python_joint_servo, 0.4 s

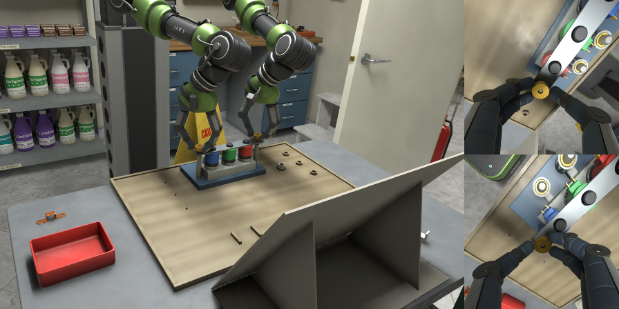R joints -17 38 45 -21 -114 -36, 612 -89 120, 3 4 -100, 64 76 5, 20, tips 0 -19 145, 12 18 146, -12 17 147. L joints -10 40 41 25 -112 41, 611 84 120, 0 1 -100, -88 -47 0, 20, tips 0 19 145, 12 -18 146, -12 -18 146. Torso joints 842. Base. Camera 1354 -480 523, -74 49 -45, 52 85 7
right.servo_j([-0.303, 0.656, 0.786, -0.361, -1.982, -0.621])
right.gripper.move(0.020)
right.move_thumb(0.000, -0.019, 0.145)
right.move_index(0.012, 0.018, 0.146)
right.move_middle(-0.012, 0.017, 0.147)
left.servo_j([-0.176, 0.690, 0.716, 0.437, -1.951, 0.719])
left.gripper.move(0.020)
left.move_thumb(0.000, 0.019, 0.145)
left.move_index(0.012, -0.018, 0.146)
left.move_middle(-0.012, -0.018, 0.146)
torso.move(0.842)
base.move(0.000, 0.000, 0.000)

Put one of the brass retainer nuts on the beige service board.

right.servo_j([-0.330, 0.595, 0.892, -0.520, -1.881, -0.963])
right.gripper.move(0.002)
right.move_thumb(0.000, -0.008, 0.142)
right.move_index(0.012, 0.012, 0.145)
right.move_middle(-0.012, 0.010, 0.144)
left.servo_j([-0.148, 0.610, 0.858, 0.585, -1.851, 1.040])
left.gripper.move(0.003)
left.move_thumb(0.000, 0.011, 0.143)
left.move_index(0.012, -0.012, 0.145)
left.move_middle(-0.012, -0.012, 0.145)
